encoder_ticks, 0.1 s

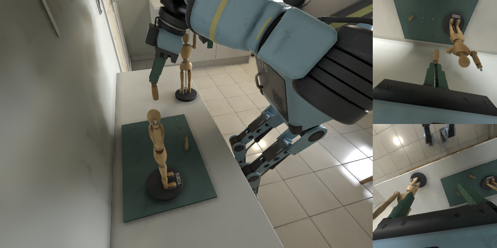R joints 122 28 -60 120 -67 115 -81, 349 -111 371, 0 0 -100, 0 100 0, 110. L joints 143 42 -93 100 -87 89 -122, 556 208 396, 41 0 -91, -1 100 0, 5. Torso joints 420. Base. Camera 530 634 629, -9 -72 -69, -99 13 0
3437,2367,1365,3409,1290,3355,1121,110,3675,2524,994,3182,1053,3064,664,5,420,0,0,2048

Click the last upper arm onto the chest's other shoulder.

3436,2367,1366,3409,1290,3356,1120,110,3667,2575,1012,3160,1066,3059,527,0,420,0,0,2048
